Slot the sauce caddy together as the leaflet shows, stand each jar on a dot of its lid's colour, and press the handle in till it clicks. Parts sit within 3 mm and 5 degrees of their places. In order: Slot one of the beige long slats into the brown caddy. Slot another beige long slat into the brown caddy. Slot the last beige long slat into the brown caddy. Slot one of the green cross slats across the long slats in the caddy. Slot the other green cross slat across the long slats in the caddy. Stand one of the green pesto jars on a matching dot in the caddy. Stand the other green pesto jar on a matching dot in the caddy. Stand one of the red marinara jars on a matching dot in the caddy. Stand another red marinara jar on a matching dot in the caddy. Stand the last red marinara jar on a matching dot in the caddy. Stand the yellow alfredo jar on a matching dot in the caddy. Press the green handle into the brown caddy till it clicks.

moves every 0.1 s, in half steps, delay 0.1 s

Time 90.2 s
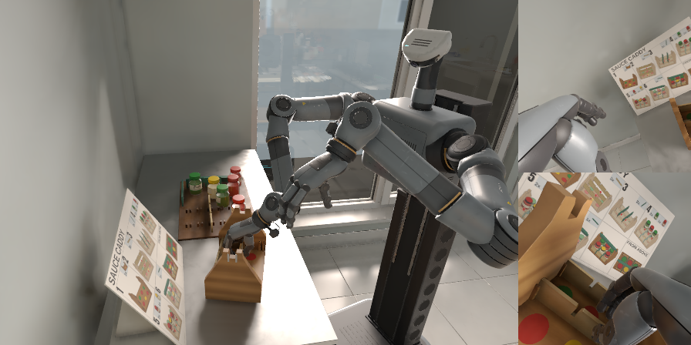C526 R486676467493600500400493505017t517530624i525563625m506564625r487540566e518579542 L526597410500600500590500544096t517513622i529394623m506393625r482393621e617597387

R451450547501494498500e498460558
R435478564501492498500e500476560
R426496572499492497500
R424504577500492496500
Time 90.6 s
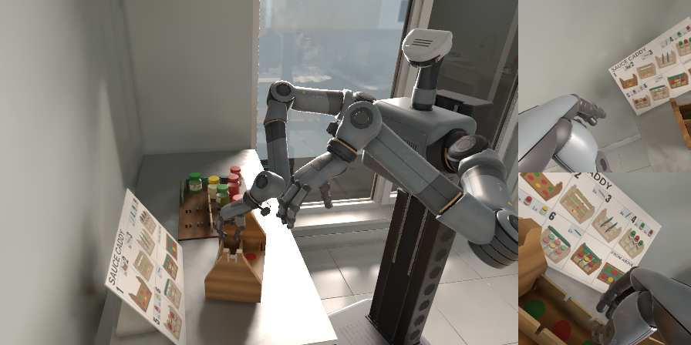C526 R477665476493600500400493501017t517530624i525563625m506564625r487540566e518571553 L526597410500600500590500544096t517513622i529394623m506393625r482393621e618597387

R429506579501492496500
R436506584501492498500e508494555
R447506589499492497500e512490556
R456504594499492497500
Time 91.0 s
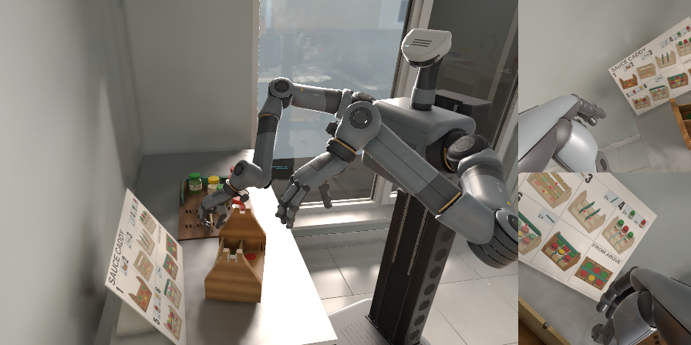C526 R461667493496600500400496495017t517530624i525563625m506564625r487540566e519570566 L526597410500600500590500544096t517513622i529394623m506393625r482393621e618597387

R466506601501490498500
R478506603501490498500
R490506606501492498500
R496506606501492498500
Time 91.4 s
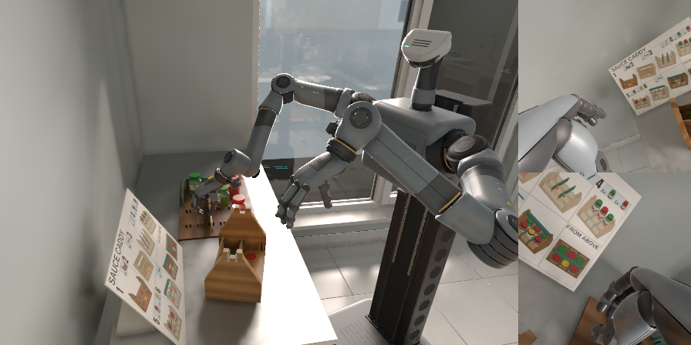C526 R454668514498600500401498488017t517530624i525563625m506564625r487540566e523570580 L526597410500600500590500544096t517513622i529394623m506393625r482393621e617597387

R497506604499492497500
R499512594499492497500
R499518582501494498500
R501530552
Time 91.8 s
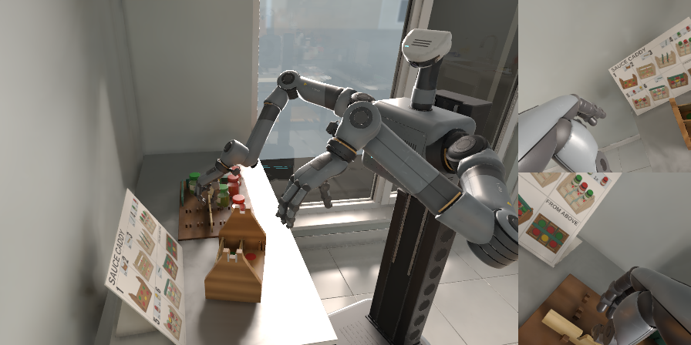C526 R453669536499600500402499482017t517530624i525563625m506564625r487540566e530569594 L526597410500600500590500544096t517513622i529394623m506393625r482393621e617597387

R500534522
R499524504
R499508497500498500500
R500500500
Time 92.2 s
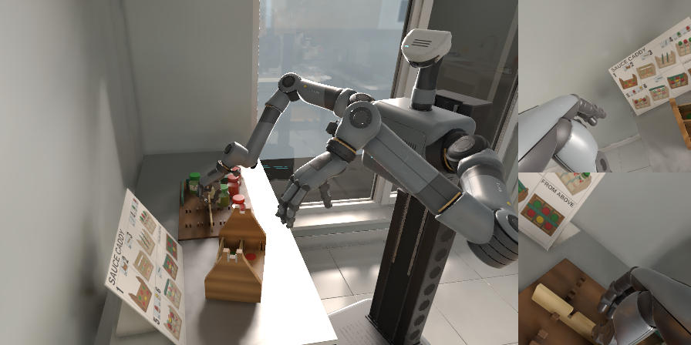C526 R453675543500600500402500481017t517530624i525563625m506564625r487540566e531572596 L526597410500600500590500544096t517513622i529394623m506393625r482393621e617597387

hold
hold
hold
R501512498500502500500
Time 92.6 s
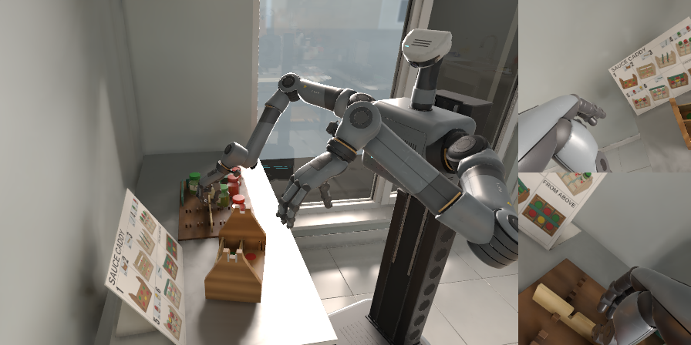C526 R453675543500600500402500480017t517530624i525563625m506564625r487540566e531572596 L526597410500600500590500544096t517513622i529394623m506393625r482393621e617597387

R499524497
R498530499
R498532499
R500532500
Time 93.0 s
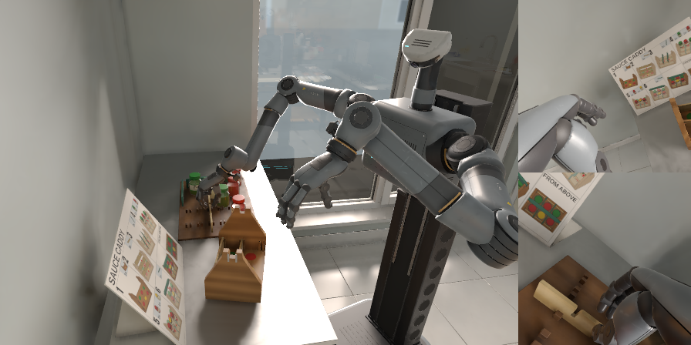C526 R453680543500600500402500481017t517530624i525563625m506564625r487540566e530575595 L526597410500600500590500544096t517513622i529394623m506393625r482393621e617597387

R502528501
R501516498
hold
hold
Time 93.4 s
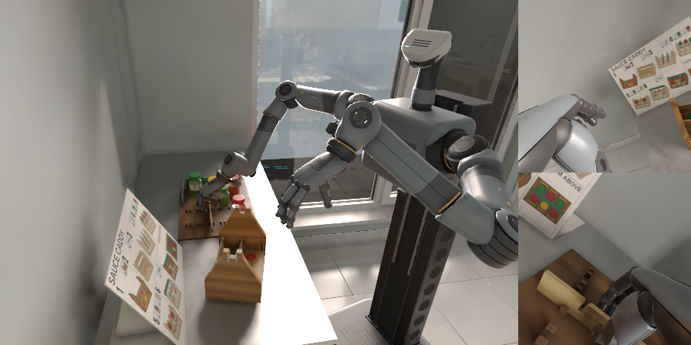C526 R453685543500600500402500481017t517530624i525563625m506564625r487540566e529579594 L526597410500600500590500544096t517513622i529394623m506393625r482393621e617597387

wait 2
Rt500503500i500498500m500497500
Rt500505500i500495500m500495500
Rt500505500m500495500
Rt500505500i500495500m500495500
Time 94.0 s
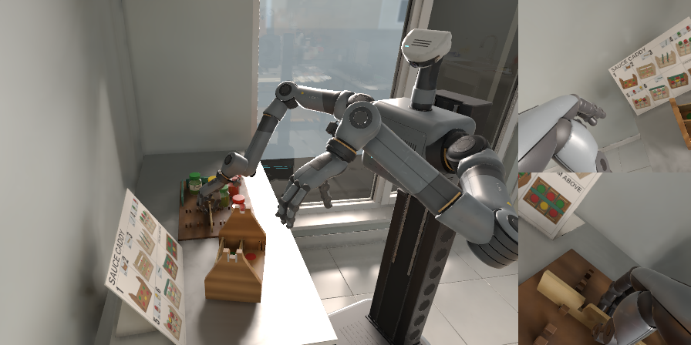C526 R453685543500600500402500481012t517533624i525561625m506561625r487540566e529579594 L526597410500600500590500544096t517513622i529394623m506393625r482393621e617597387

Rt500505500i500495500m500495500
Rt500503500i500495500m500495500
Rt500499500m500499500
Rt501507498i500498499m500497499
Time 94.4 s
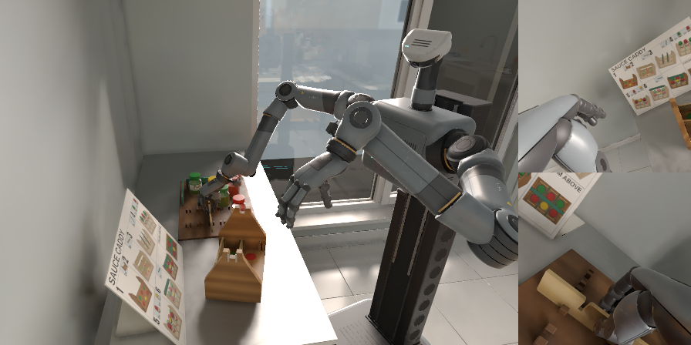C526 R453685543500600500402500481003t517536624i524556625m506556625r487540566e529579594 L526597410500600500590500544096t517513622i529394623m506393625r482393621e617597387

Rt502514495i500496498m500495497r500500497
Rt502519493i500494497m500493496
R500496500t502517494i499493497r500500497
R500480500i499492497m500492496r500500497
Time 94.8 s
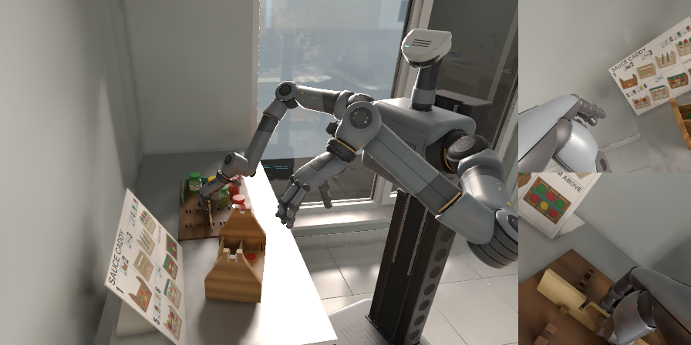C526 R453685543500600500402500481001t517538623i524556625m506555625r487540564e529579594 L526597410500600500590500544096t517513622i529394623m506393625r482393621e617597387

R500462500r500500497
R502446501r500500497
R501434496e512450507
R504424480r500501497e512456507
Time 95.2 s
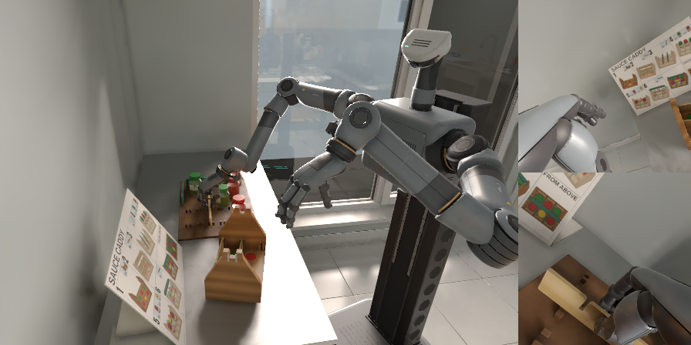C526 R453678543500600500402500481001t517538623i524556625m506555625r487540560e531575596 L526597410500600500590500544096t517513622i529394623m506393625r482393621e617597387

R508418460e512466507
R513432434
R516448412r500501499
R518460402501502498500
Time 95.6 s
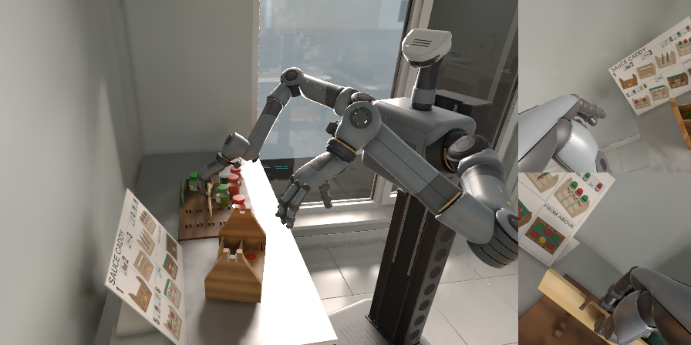C526 R454662535500600500402499481001t517538623i524556625m506555625r487541558e533567596 L526597410500600500590500544096t517513622i529394623m506393625r482393621e617597387

R519462400
R524460402e476482452
R530458404e479480451
R537458409e484480455
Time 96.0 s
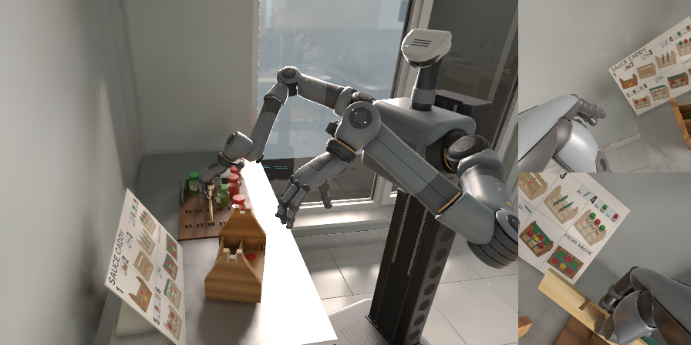C526 R458654514500600500402500482001t517538623i524556625m506555625r487542557e528564587 L526597410500600500590500544096t517513622i529394623m506393625r482393621e617597387

R542460411
R550458414
R557458422500502500500
R566458427e495476459
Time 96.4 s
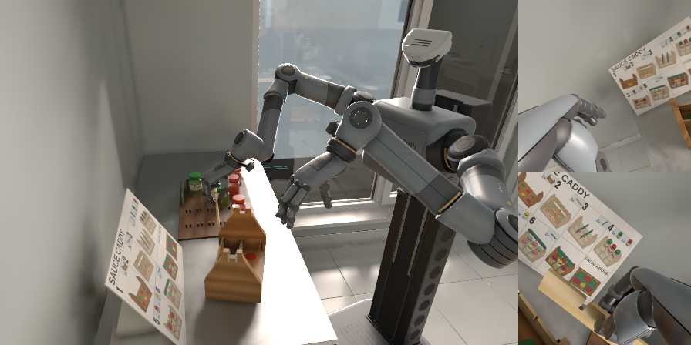C526 R467645495500600500402500482001t517538623i524556625m506555625r487542557e524561578 L526597410500600500590500544096t517513622i529394623m506393625r482393621e618597387

R571458431e496474455
R576460436e499476461
R578462439e499478459
R580468440e499480454
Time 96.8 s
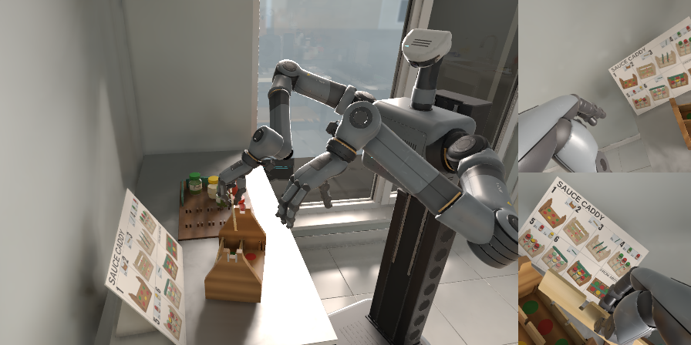C526 R482636480500600500402500483001t517538623i524556625m506555625r487542557e524556569 L526597410500600500590500544096t517513622i529394623m506393625r482393621e617597387

R574480444e499484450
R557514456
R538546470
R519554486
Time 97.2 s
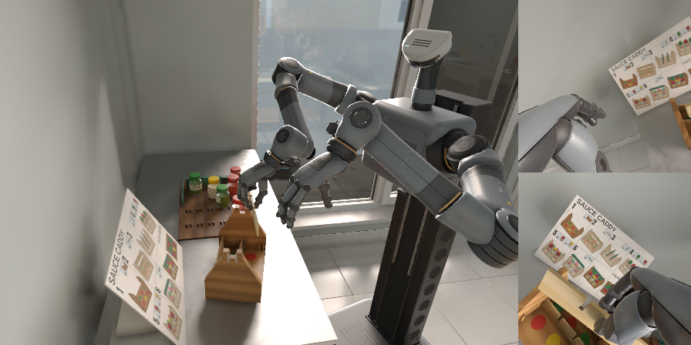C526 R498633468500600500402500483001t517538623i524556625m506555625r487542557e523553559 L526597410500600500590500544096t517513622i529394623m506393625r482393621e617597387

R505544498
R501526503
hold
R500500500
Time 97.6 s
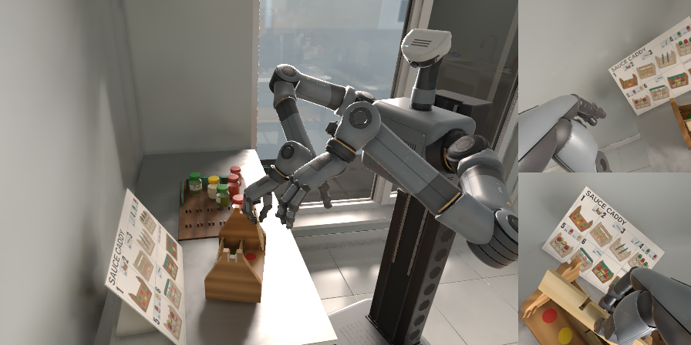C526 R500642466500600500402500482001t517538623i524556625m506555625r487542557e521558555 L525597410500600500590500544096t517513622i529394623m506393625r482393621e617597387

hold
R500500500499502502500
R500502500499502504500
R502506501499500508500
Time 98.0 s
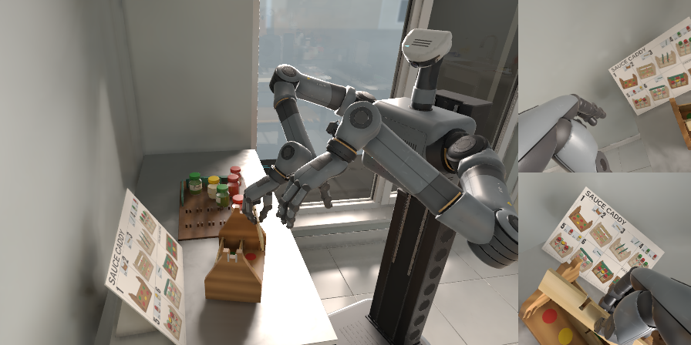C526 R500642466500600500401500483001t517538623i524556625m506555625r487542557e521558555 L526597410500600500590500544096t517513622i529394623m506393625r482393621e617597387

R504516500498500510500
R504528500498502510500e496510488
R503548499e494520483
R500566500499500504500e492536477
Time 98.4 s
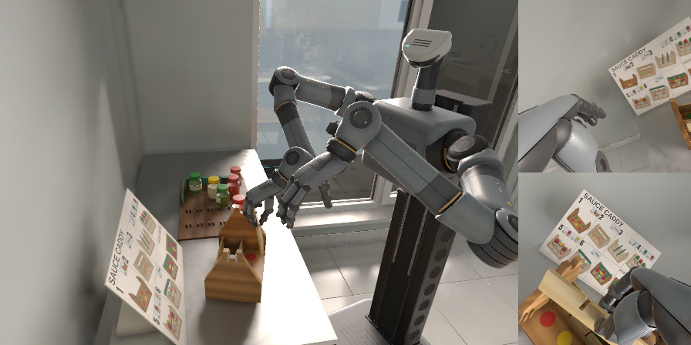C526 R501646466493600499402493484001t517538623i524556625m506555625r487542557e520560554 L526597410500600500590500544096t517513622i529394623m506393625r482393621e617597387

R500576500e490544481
R500574500500500500500e492542482
R502564501500506500500
R504550500500512500500
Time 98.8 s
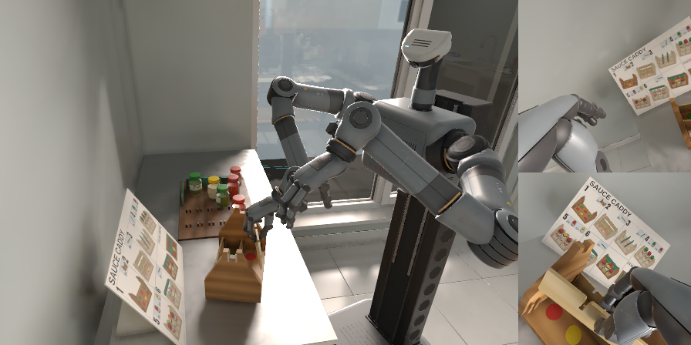C526 R500661466492600499402492484001t517538623i524556625m506555625r487542557e519568549 L526597410500600500590500544096t517513622i529394623m506393625r482393621e617597387

R506536500500516500500
R506522500500516500500
R504514500499514502500
R504512500500514500500
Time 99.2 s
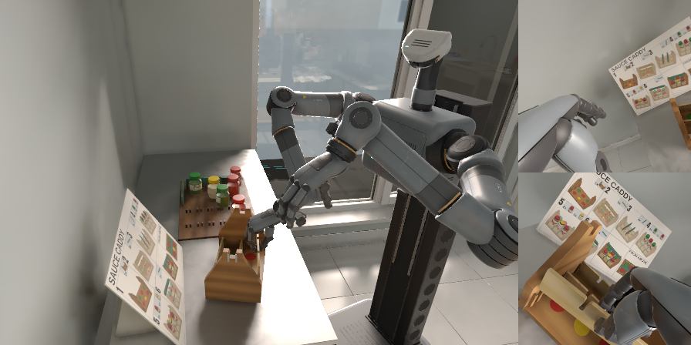C526 R502669466492600500400492494001t517538623i524556625m506555625r487542557e518575544 L526597410500600500590500544096t517513622i529394623m506393625r482393621e617597387

R504510500500512500500
R504508500500510500500
R503504499500506500500
hold
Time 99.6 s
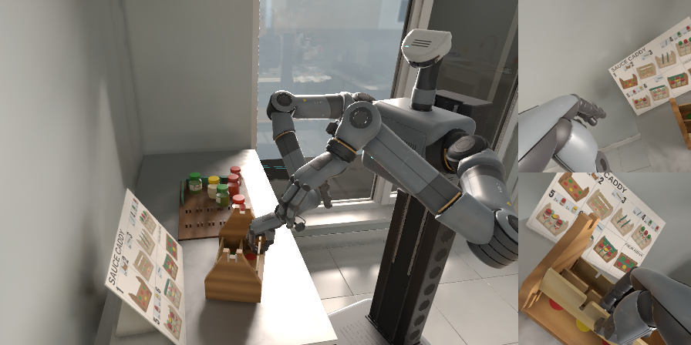C526 R502672466492600500400492503001t517538623i524556625m506555625r487542557e518578542 L526597410500600500590500544096t517513622i529394623m506393625r482393621e617597387

hold
R502506501
R504514501501500498500e501500492
R501518503e500502494
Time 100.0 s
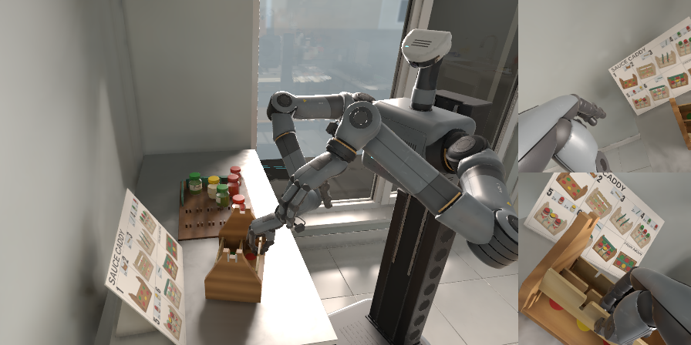C526 R503672466492600500400492504001t517538623i524556625m506555625r487542557e518578541 L526597410500600500590500544096t517513622i529394623m506393625r482393621e617597387

R500518500
R500524500
R500526500
R499530502
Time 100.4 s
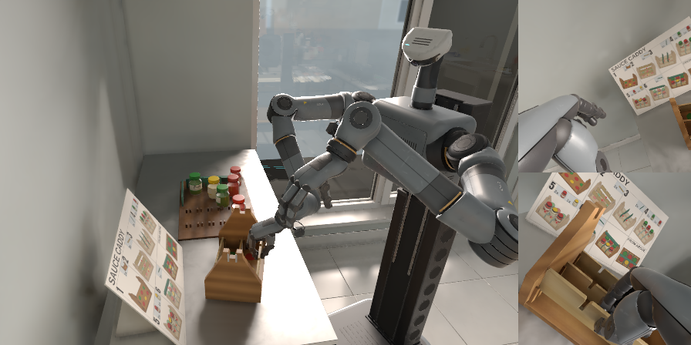C526 R503677466493600501400493505001t517538623i524556625m506555625r487542557e519580540 L526597410500600500590500544096t517513622i529394623m506393625r482393621e618596387

R502530501
R500524500
R500518500
hold
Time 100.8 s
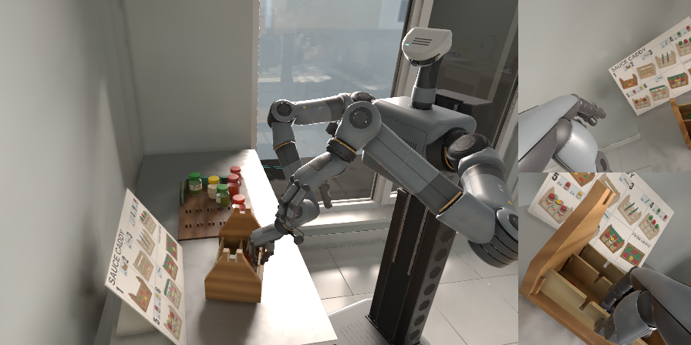C526 R503683466493600501400493505001t517538623i524556625m506555625r487542557e519585538 L526597410500600500590500544096t517513622i529394623m506393625r482393621e618596387

R500502500
hold
hold
Rt501511496i499493497m500494497r500501499
Rt500504499i500498499m500498499r500501500
